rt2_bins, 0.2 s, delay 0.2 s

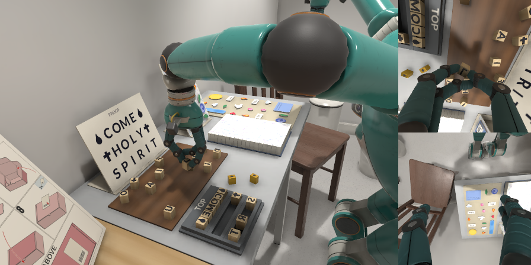R 327 -216 1043, 0 0 -100, 0 100 0, 126, tips 0 -75 146, 12 74 147, -12 74 147. L 506 360 850, -1 -1 -100, 98 17 -1, 0, tips 0 13 146, 12 -16 147, -12 9 131. Base. Camera 195 842 1223, 43 -77 -47, -88 -47 -4

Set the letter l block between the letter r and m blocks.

0 128 128 128 128 128 128 0 128 128 128 128 128 128 128 128 128 108 142 128 129 129 194 254 128 128 128 128 128 128 128 128 128 128 128 128
